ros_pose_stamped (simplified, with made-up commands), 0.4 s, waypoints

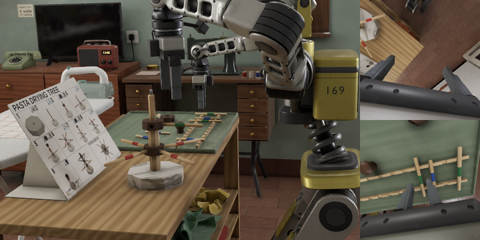R 412 -604 886, 0 0 -100, -1 -100 0, 29. L 300 345 1135, 0 0 -100, -42 91 0, 110. Base. Camera -19 1634 1391, 22 -95 -24, -98 -22 -4
right_pose: {position: {x: 0.4125, y: -0.6036, z: 0.8858}, orientation: {x: -1.000, y: 0.006, z: 0.001, w: 0.002}}
right_gripper: {position: 0.0287}
left_pose: {position: {x: 0.2999, y: 0.3450, z: 1.1352}, orientation: {x: 0.217, y: -0.976, z: 0.002, w: 0.000}}
left_gripper: {position: 0.1100}
base: {forward: 0.0000, left: 0.0000, turn_left: 0.000}

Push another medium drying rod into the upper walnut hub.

right_pose: {position: {x: 0.4126, y: -0.6026, z: 0.8236}, orientation: {x: -1.000, y: 0.010, z: -0.002, w: -0.001}}
left_pose: {position: {x: 0.3000, y: 0.3450, z: 1.1352}, orientation: {x: 0.217, y: -0.976, z: 0.002, w: 0.000}}
